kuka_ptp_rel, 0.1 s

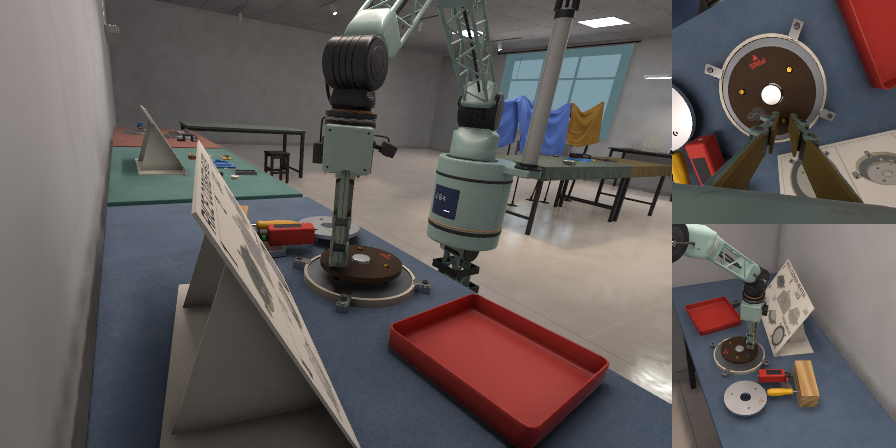R joints -28 57 75 0 48 -121, 869 440 69, 0 0 -100, 53 85 0, 21. Torso joints 157. Camera 1217 1007 336, -49 -82 -30, -87 49 8

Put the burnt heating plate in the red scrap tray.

PTP_REL {A1 -0.04, A2 -0.68, A3 0.72, A4 0.05, A5 -0.54, A6 2.76}
GRIP(23.5)
